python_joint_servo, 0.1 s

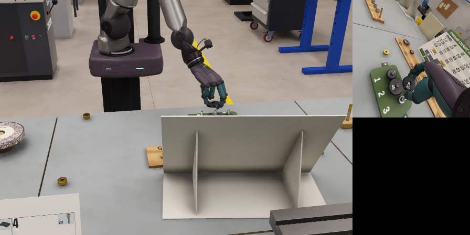R joints -53 27 -14 120 -34 -10 37, 414 327 93, 6 5 -100, 75 65 7, 39, tips 15 20 124, 23 74 125, 6 74 125, -10 43 56, -22 41 51. Torso joints 715. Base. Camera 1657 86 699, -88 8 -47, 9 100 0
arm.servo_j([-0.930, 0.479, -0.252, 2.089, -0.587, -0.166, 0.651])
arm.gripper.move(0.039)
arm.move_thumb(0.015, 0.020, 0.124)
arm.move_index(0.023, 0.074, 0.125)
arm.move_middle(0.006, 0.074, 0.125)
arm.move_ring(-0.010, 0.043, 0.056)
arm.move_little(-0.022, 0.041, 0.051)
torso.move(0.715)
base.move(0.000, 0.000, 0.000)

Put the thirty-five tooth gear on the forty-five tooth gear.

arm.servo_j([-0.796, 0.490, -0.062, 2.045, -0.681, -0.059, 0.689])
arm.gripper.move(0.025)
arm.move_thumb(0.015, 0.037, 0.121)
arm.move_index(0.022, 0.066, 0.124)
arm.move_middle(0.006, 0.066, 0.123)
arm.move_little(-0.021, 0.041, 0.051)
